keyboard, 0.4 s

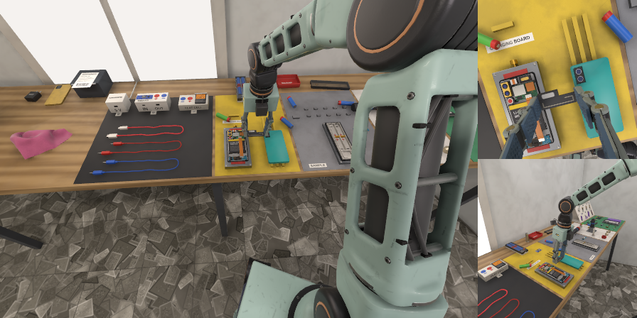R 60 526 528, -1 99 12, 100 0 7, 59. Base. Camera 595, 0 79 61, 100 0 0

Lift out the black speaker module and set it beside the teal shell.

> d49 f14 w63 i6 x12
